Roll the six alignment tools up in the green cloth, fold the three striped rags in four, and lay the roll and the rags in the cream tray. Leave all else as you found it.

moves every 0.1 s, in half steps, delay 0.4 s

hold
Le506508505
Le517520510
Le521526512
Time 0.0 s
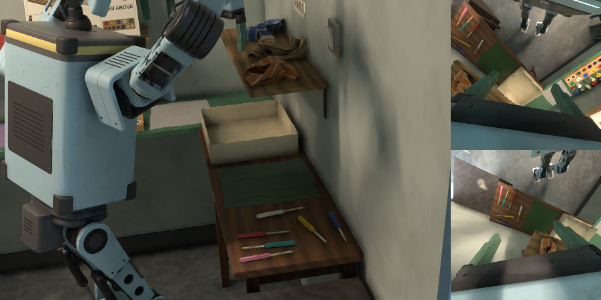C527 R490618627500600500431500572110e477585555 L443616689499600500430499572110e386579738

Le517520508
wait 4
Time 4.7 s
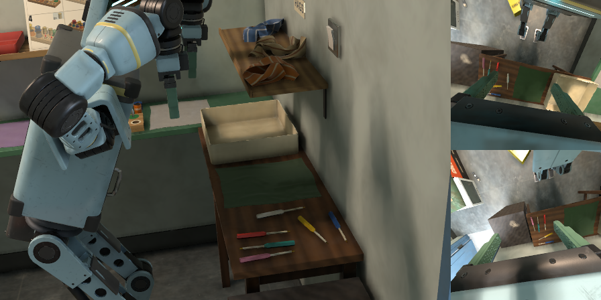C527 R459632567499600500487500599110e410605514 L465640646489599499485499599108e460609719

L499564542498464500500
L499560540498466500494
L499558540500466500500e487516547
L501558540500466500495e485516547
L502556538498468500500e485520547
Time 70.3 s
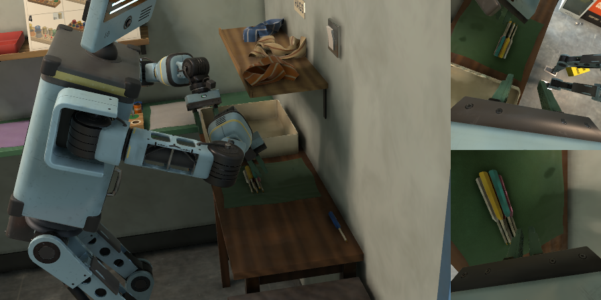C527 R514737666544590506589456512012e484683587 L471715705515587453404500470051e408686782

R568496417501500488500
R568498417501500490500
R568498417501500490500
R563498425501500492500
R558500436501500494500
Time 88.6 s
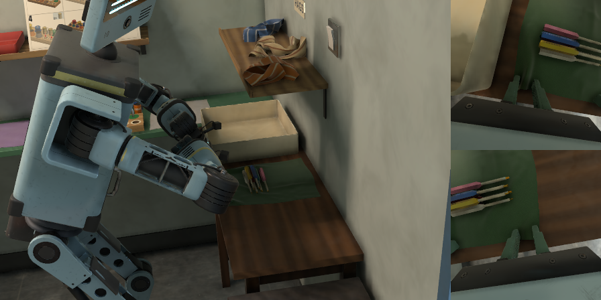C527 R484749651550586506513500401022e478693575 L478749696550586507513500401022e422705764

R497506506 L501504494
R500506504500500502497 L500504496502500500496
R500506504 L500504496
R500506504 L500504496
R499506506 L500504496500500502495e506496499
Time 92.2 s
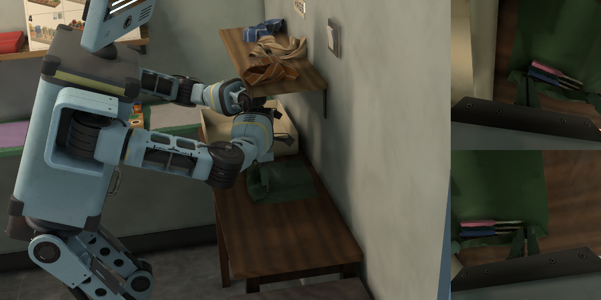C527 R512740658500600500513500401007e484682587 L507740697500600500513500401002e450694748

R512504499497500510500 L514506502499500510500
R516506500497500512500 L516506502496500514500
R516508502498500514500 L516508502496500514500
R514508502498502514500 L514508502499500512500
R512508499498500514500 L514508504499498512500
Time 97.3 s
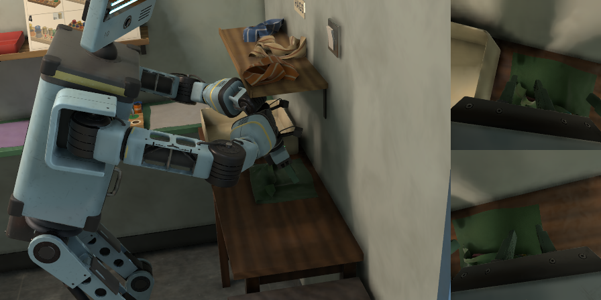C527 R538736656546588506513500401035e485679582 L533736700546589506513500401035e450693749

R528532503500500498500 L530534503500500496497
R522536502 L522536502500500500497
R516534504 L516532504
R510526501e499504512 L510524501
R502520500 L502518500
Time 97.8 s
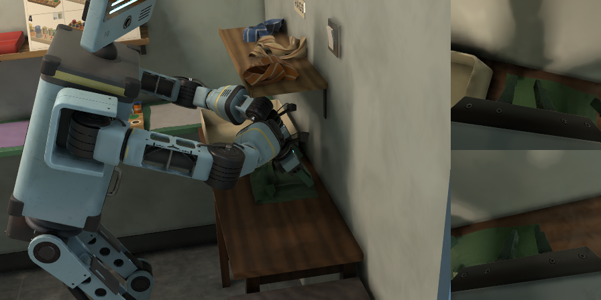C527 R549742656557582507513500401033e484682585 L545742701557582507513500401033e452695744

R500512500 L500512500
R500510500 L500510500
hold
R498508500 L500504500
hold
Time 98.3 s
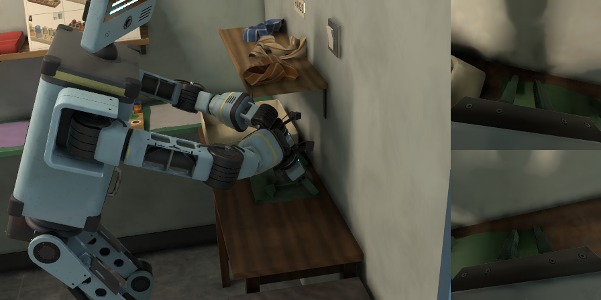C527 R551748656557582507513500401033e483684588 L547748701556582507513500401032e452697741

hold
hold
L500504500
L500508500
R500506500 L500508500
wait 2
R498506502500500502494 L500508500500500500495
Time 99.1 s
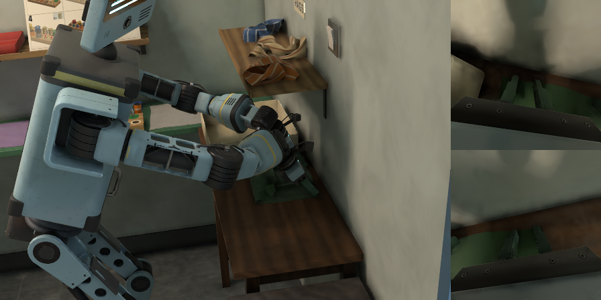C527 R551748656557582507513500401033e483684588 L547749701557582507513500401032e452697741

R498506504500500502490 L500508498500500500490
L500508496
R500506502498500500493 L500508498502500502494
R500506504 L500508496
R500506502500500502494 L500508498500500502494
R500506504 L500508496
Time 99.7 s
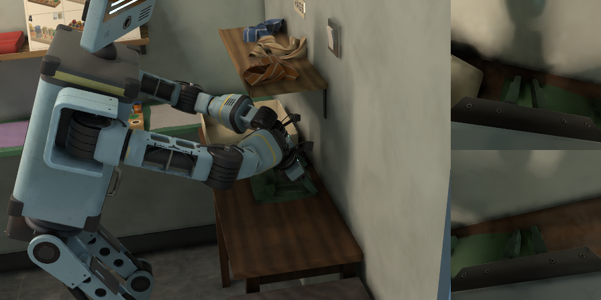C527 R551748657557582508513500401023e483684588 L547749701557582507513499401022e452698741

R500506502500500500497 L500508498500500502497
R500506502 L500508496
R500506504500500502495 L500508496500500500495
L500508496
R500506504 L500508496
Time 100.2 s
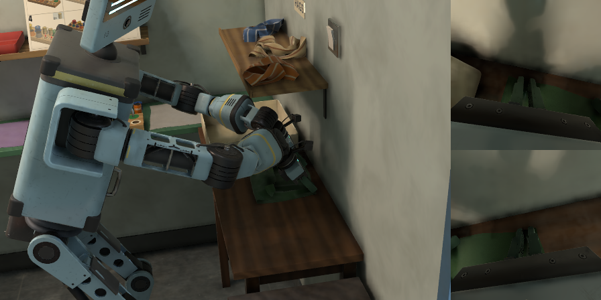C527 R550748658557582508513500401006e483684589 L547749700557582507513500401007e453698740

hold
hold
hold
R498498502 L496498500
R498490502 L490486499
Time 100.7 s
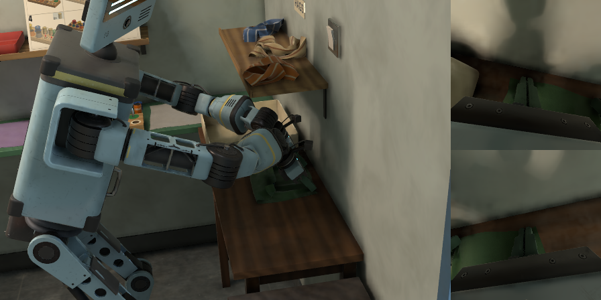C527 R550748659557582508513500401002e483684590 L547749699558581507513500401002e453698739

R494476499 L484470498
R488464497 L478460496
R482460496 L474458497
R476462495 L472458497
R470462497 L468460496
R466462496 L464464494e496486522
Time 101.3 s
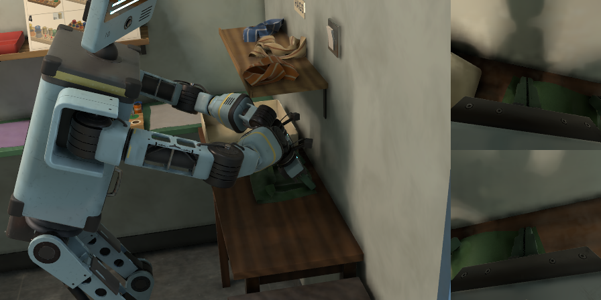C527 R549745659557582508514500401002e484682588 L545745698557582507513499401002e452697743

R462468496 L462470494
R458476493 L460478496
R457482493500500498500 L458484495
R455486493 L457486493
R452490495 L453490493
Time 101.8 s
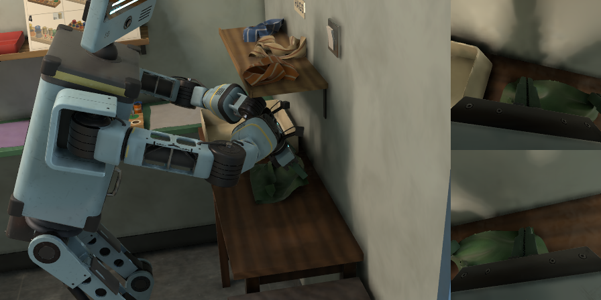C527 R541734658557582508514500401002e485679582 L536734697557582507513500401002e450694749

R452492495500502500500e500496486 L451492492502500498500
R452496495500502498500 L451496492
R452498495500500498500 L452500495500500498500
R453506493500500498500 L452506495500500498500
R455510493500500498500 L455510493500500498500
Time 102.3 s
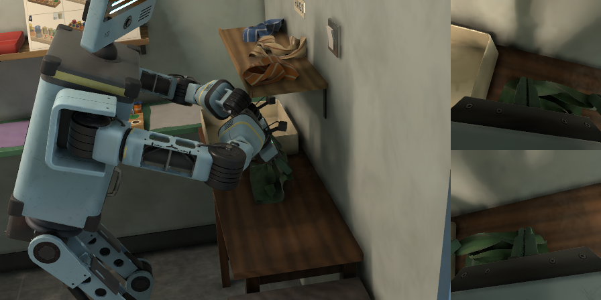C527 R529729656558581508514500401002e485678577 L524730696558581507513500401002e446695753

R454516495500500498500 L455516493500500498500
R456518495500500496500 L457520493500500498500
R462518496 L464518496500500498500
R474514497 L474514497500500498500
R486508498500500500500 L486510498
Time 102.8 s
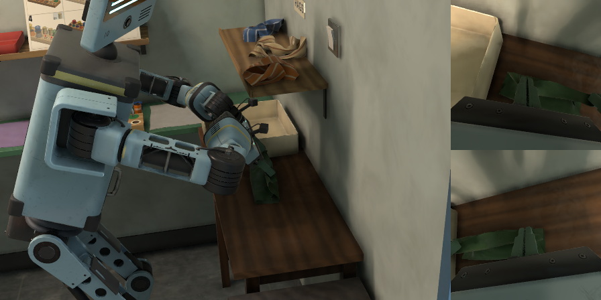C527 R516730654560580508513500401002e484681574 L511730694559580508513500401002e440698757

hold
hold
hold
hold
R496502500500500498500 L496502498500500498500
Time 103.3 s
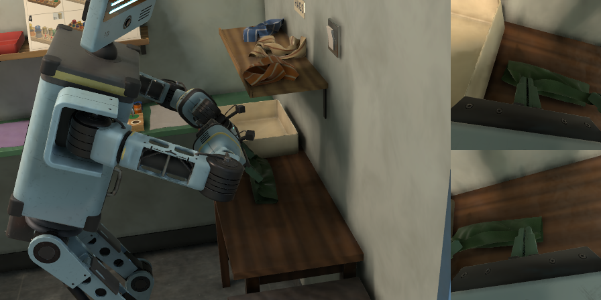C527 R509734654561579508513500401002e482684573 L504734693561579508513500401002e437701758

R490506499500500496500 L490504497500500496500e498500504
R484508498501500494500e500504500 L482506496501500494500e503488510
R480508498503500494500e500504500 L480508498501500492500e510472517
R478508498503500494500e500502502 L480510496501500492500e522452519
R478510498501500494500e500498504 L478510496501500494500e532438516
R480510498501500494500e503494508 L480510496500500496500e539430508
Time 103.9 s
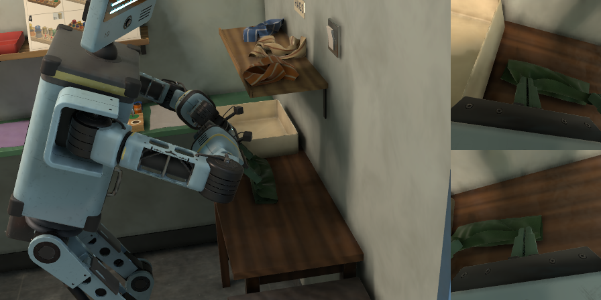C527 R507735653563577508513500401002e482685574 L502735692563577508513500401002e437700759

R482510498501500494500e503494508 L482512498500500498500e542430503
R484510498500500496500e503496508 L482510496500500498500e543432495
R484510498500500496500e503494508 L484508498500500496500e544432487
R484510498500500496500e503494508 L484510498e543436479
R486508498500500496500e503494508 L486510500500500498500e539442474
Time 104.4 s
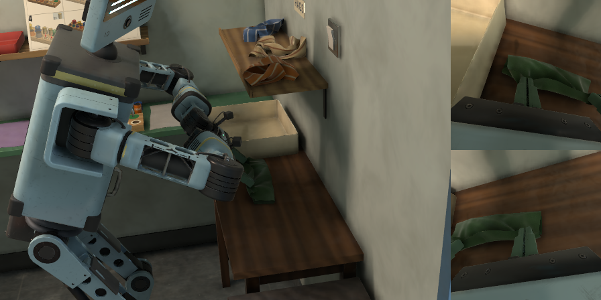C527 R501738653567573509513500401002e483684575 L496738691568573509513500401002e445684762

R490506499e505490509 L488508501e531456477
R492506499e505490509 L492506501e520472482
Re502492504 L496504500500500500500e511488489
hold
hold
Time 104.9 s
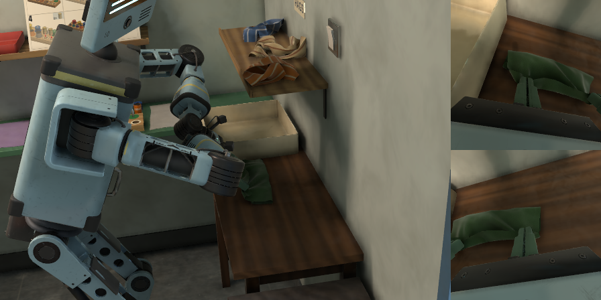C527 R498740652570571509513500401002e483683577 L493740691570571509513500401002e454670758

L500500500
hold
hold
hold
hold
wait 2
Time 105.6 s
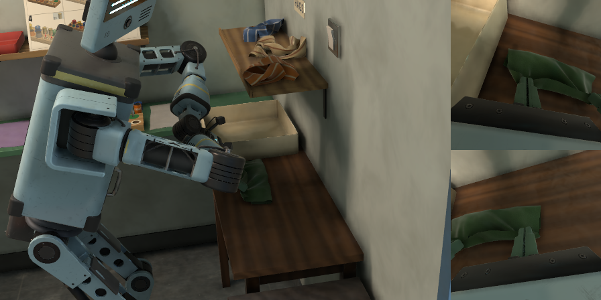C527 R497740652570571509513500401002e484682578 L492740691570571509513500401002e457666756

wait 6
R500504500500500498500e502496504 L500504500e505496492
R500508500e503490506 L500508500e510492487
R500514500e503490508 L500512500e514486481
R500518502e503492508 L502516500e519482478
R500518500e501500506 L500518500e519482474
R500516500e498506502 L500518500e519484474
R500514500e498506500 L502514500e515488477
R500512500 L502508500e508494483
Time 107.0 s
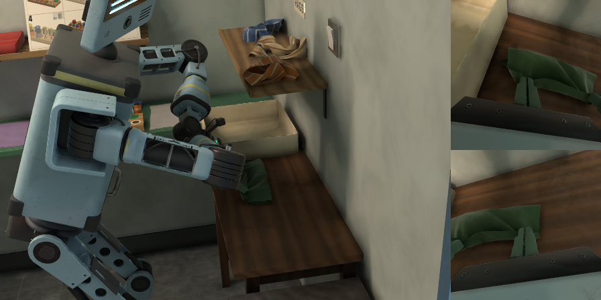C527 R497742652570570509513500401002e485680580 L492742691570571509513500401002e459663753

L500506502502498500500e505496491
Le503500494
L498500500500500500500
hold
hold
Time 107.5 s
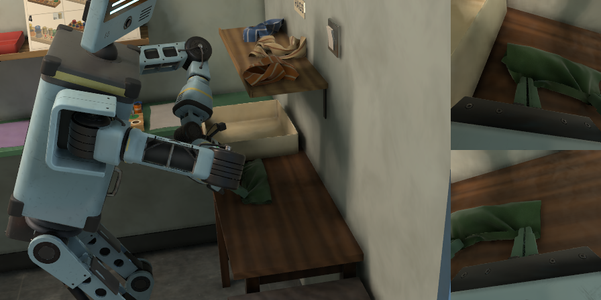C527 R497746652570570509513500401002e484681580 L492746691570571509513500401002e462660748

hold
hold
R500500498500500500513 L500500502500500500513e502494496
R500500496500500500531 L500500504500500500531e505490494
R501500494 L500500504e505486494
R499500494 L497500506e505486494
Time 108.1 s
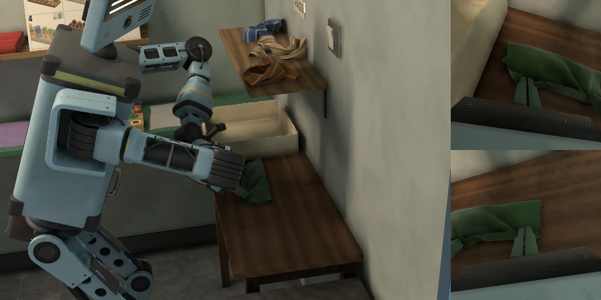C527 R497746652570570509513500401002e484681580 L492746691570571510513500401002e462660748

R494498495 L494498503e502490496
R492500497500500502500 L490500501e500500502
R494498499 L494498499e500498500
hold
hold
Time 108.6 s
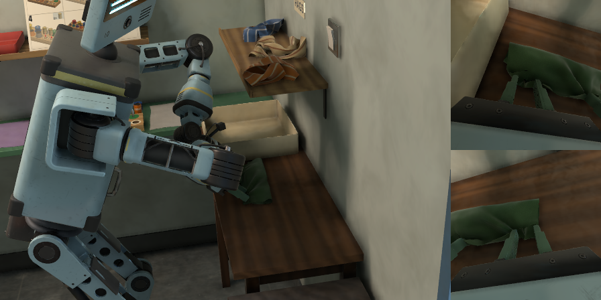C527 R497746651570571509513500401033e484681579 L491746693570571510513500401033e464658746

R498500502 L498500498
R490496501500500502500 L490498497500500502500
R482494498500500504500 L480494498500500504500e492508515
R478492496500500504500 L476492497499500506500e490510521
R476488495499500506500 L474490497499500508500e492502519
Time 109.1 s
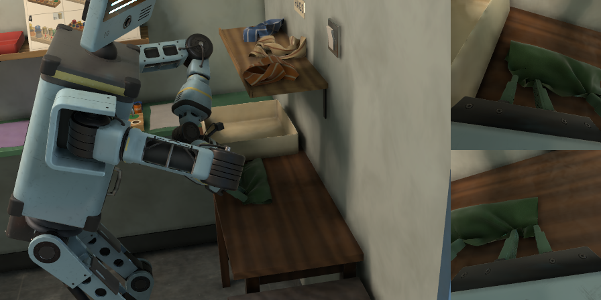C527 R496746651570571509513500401033e484681579 L491746692570571510513500401033e464658746

R472478495499500512500 L474478497497500512500
R472470495498500518500 L472468497496500516500
R476468495498500518500 L474468497498500516500
R482474496498500514500 L480474498498500514500
R490486499499500508500 L490486499499500510500
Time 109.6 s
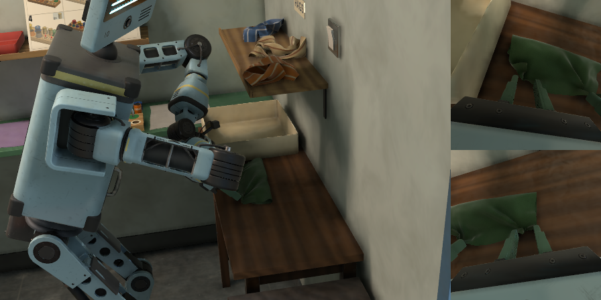C527 R490743650565575509513500401033e484680578 L484743692565576509513500401033e461658750

hold
R500500500
hold
L502500500500502500503
R500500496498498500500 L502500498502506502500
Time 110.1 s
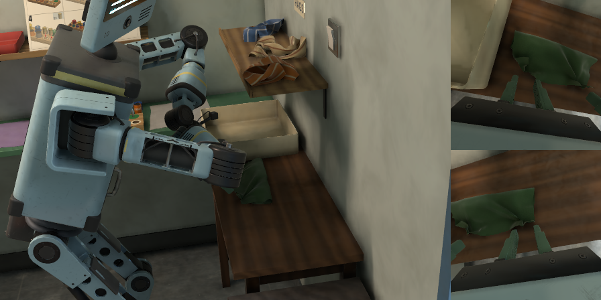C527 R486737649557582508513500401033e485678576 L480737691557582508513500401033e460652753

R501500492498494502500 L504500498502512504503e493496509
R501500488500492504500 L508500497503520508500e485498523
R502498484500490504500 L511500495505526511505e481502530
R502498482498488502500 L511500493505530511500e481502526
R502500482498488502500 L509500495505532513504e479504526
R500500484500490504500 L510500497505530513500e481502524
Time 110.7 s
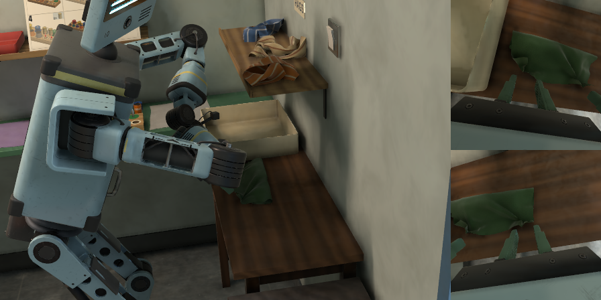C527 R486737648556582509516500401033e485677574 L481737691555583505506501400039e458651755

R502498482500490504500 L511500495505530513504e486498517
R502498482498488504500 L511500495505532513500
R502500482498488504500 L509498495505532513505
R502500482500488504500 L508500497507530513500e500486500
R502498482500490504500 L510500497507530513504e500494500
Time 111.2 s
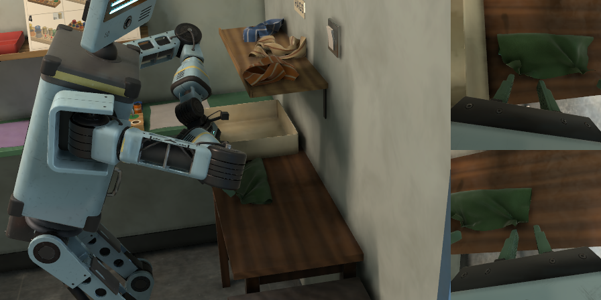C527 R486737644553584513525500403033e485674568 L483737690546588496481505402048e454652761

R502498482498490504500 L508500497505532513500e500490498
R502498482498488502500 L508500497505532513504
R500500482498488502500 L508500497505530513500
R500500482500490504500 L510498497505530511505
R502498482500490504500 L510498497507530511500
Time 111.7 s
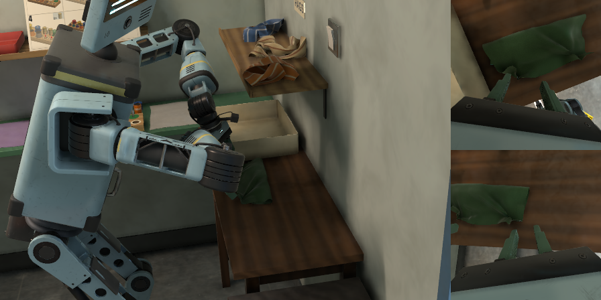C527 R487736638548586518536500407033e484669558 L486737689531594488451506413061e453648762

R502498484498488504500e495478475 L508500497507528513500
R502500486498490504500 L506500497503524510500
R501500490500494502500 L504500498501518506500
R501500494 L502500500
hold
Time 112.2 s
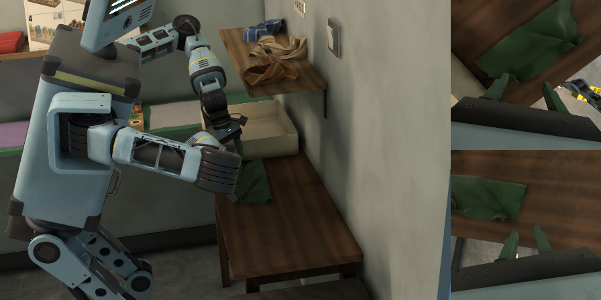C527 R487736634543588522546500411033e482665550 L489737688517598486428503431070e456643757

hold
hold
L500500500502500500500e500508502
Le494532513
Le487552525
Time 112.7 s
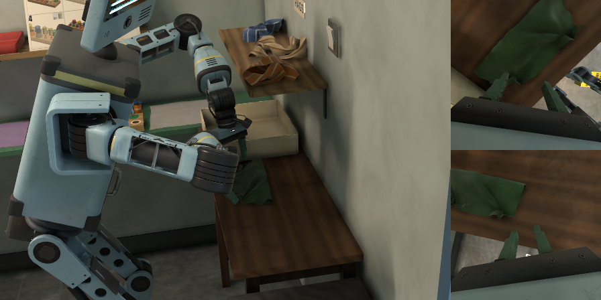C527 R487736632541588523549500413033e481664548 L490737688511598486421500439070e457643757

L500502504e483560524
Le484558518
Le484560516
Le482562514
Le483560508
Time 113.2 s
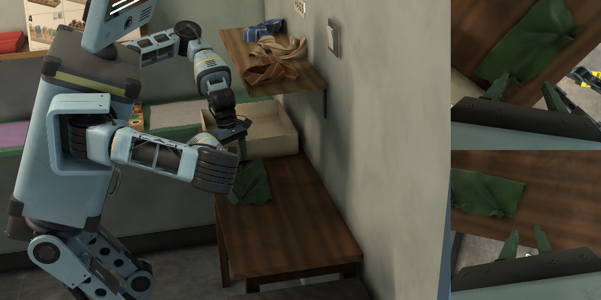C527 R487736632541588523549500413033e481664548 L489737688511598486421500439070e454652761

Le483556506
Le484558502
Le482558500
Le480558496
Le481558492
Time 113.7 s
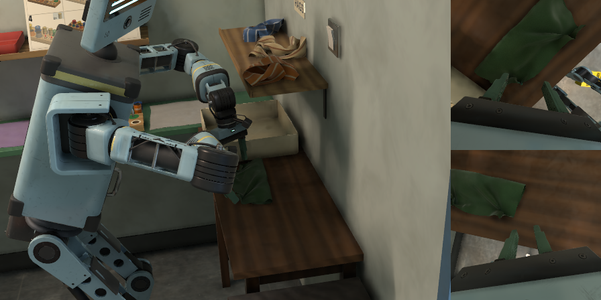C527 R487736632541588523549500413033e481665548 L489737688511598486421500439070e450668764

Le481556490
Le481556486
L500500500e483550486
Le491528491
hold
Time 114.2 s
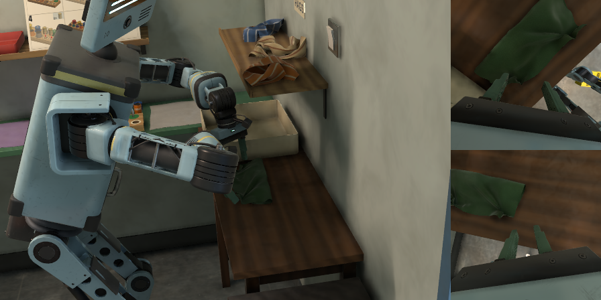C527 R487736632541588523549500413033e481664548 L489737688511598486421500439070e445684763

hold
hold
L508500499502508500503
L516500500506514503505
L525500497508522505500
L531500495509528505500
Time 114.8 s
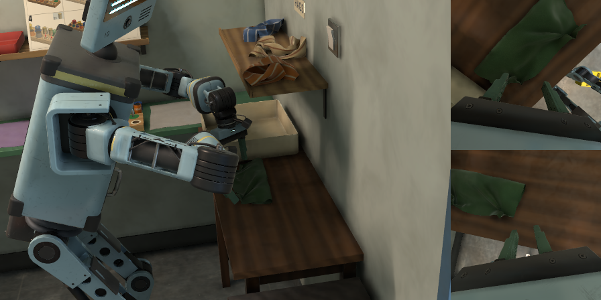C527 R487736632541588523549500413033e481664548 L489737688511598486421500439070e442690761

L535500496512530503500
L534500498512530503503
L534502498509528505500
L534502498509526505500
L530502497508524503500
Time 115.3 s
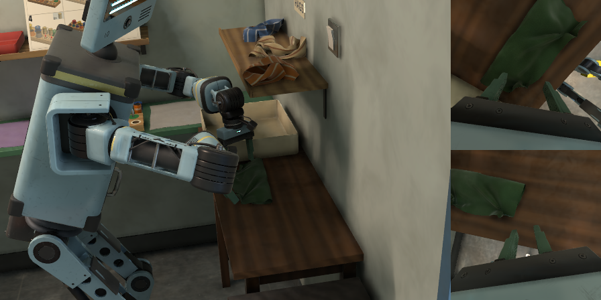C527 R487736632541588523549500413033e481664548 L495737687506599491411501455075e449688755

L525502497506518503500
L519504496504510500500
L512508497502506500500
L508514499502502500500
L504516498
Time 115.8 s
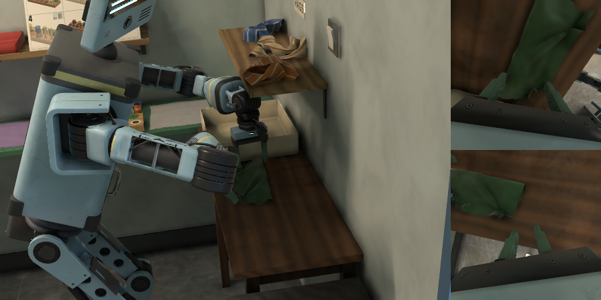C527 R487736632541588523549500413033e481664548 L504738686500600498402500478078e456684747

hold
hold
L500500500
hold
L500502500500500500512
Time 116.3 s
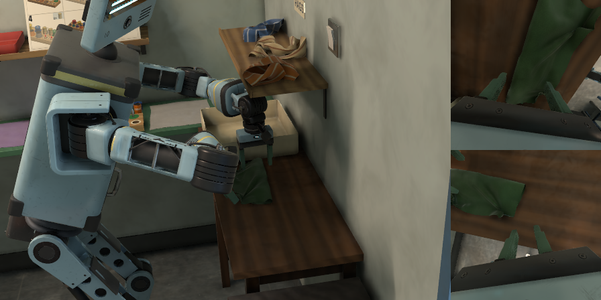C527 R487736632541588523549500413033e481664548 L507741686500600500402500482078e457685745

L496504500
L492510499
L494516499
L498518500
L500520500
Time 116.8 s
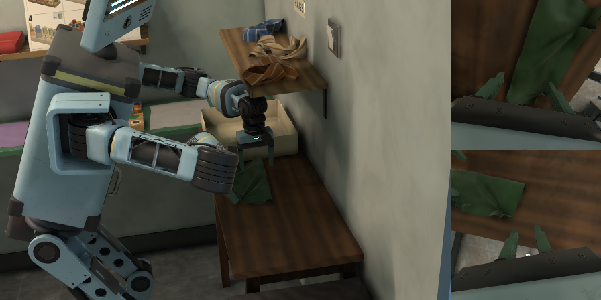C527 R487736632541588523549500413033e481664548 L506741686500600500402500482090e457685745

L500520500
L500520500
L500518500
L500514500
L500508500
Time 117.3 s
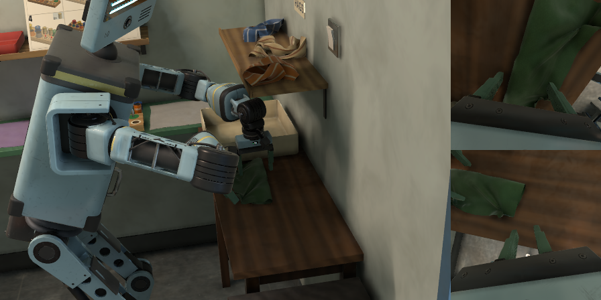C527 R487736632541588523549500413033e481664548 L506746685500600500402500482090e456687745

L500504500
hold
hold
L500500500500500500495
hold
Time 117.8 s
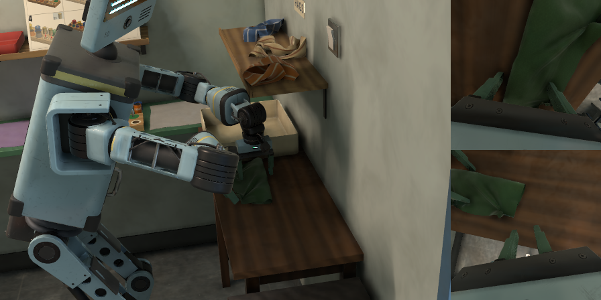C527 R487736632541588523549500413033e481664548 L506749685500600500402500482090e456689744

hold
hold
L500500500500500500495
hold
L500500500500500500495
hold
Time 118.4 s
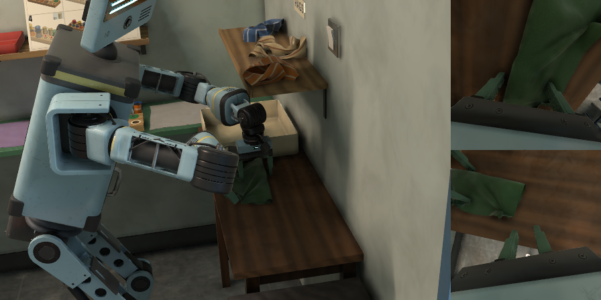C527 R487736632541588523549500413033e481664548 L506749685500600500402500482085e456689744

L500500500500500500495
hold
L500500500500500500495
hold
hold
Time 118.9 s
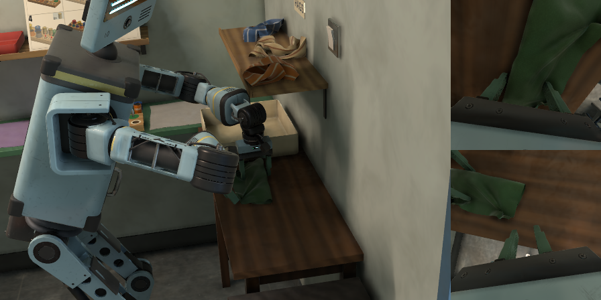C527 R487736632541588523549500413033e481664548 L506749685500600500402500482070e456689744

hold
L500500500500500500495
hold
L500500500500500500497
hold
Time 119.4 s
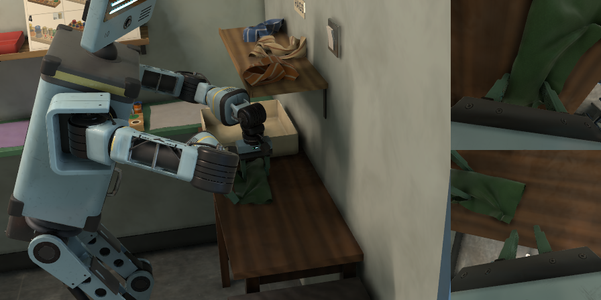C527 R487736632541588523549500413033e481664548 L506749685500600500402500482065e456689744

L500500500500500500495
hold
hold
hold
hold
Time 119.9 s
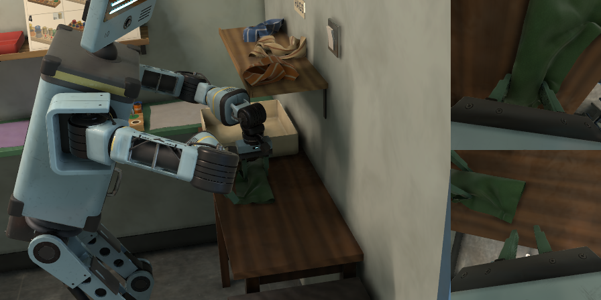C527 R487736632541588523549500413033e481664548 L505749685500600500402500482053e456689744

hold
hold
hold
hold
hold
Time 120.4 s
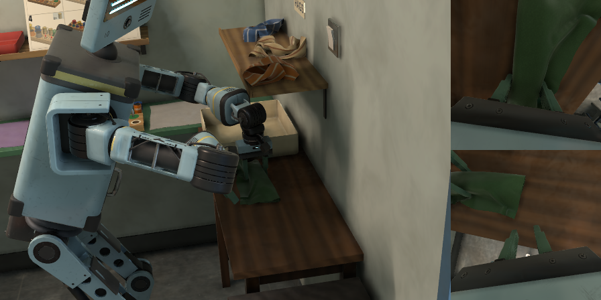C527 R487736632541588523549500413033e481664548 L505749685500600500402500482053e456689744

hold
hold
hold
hold
hold
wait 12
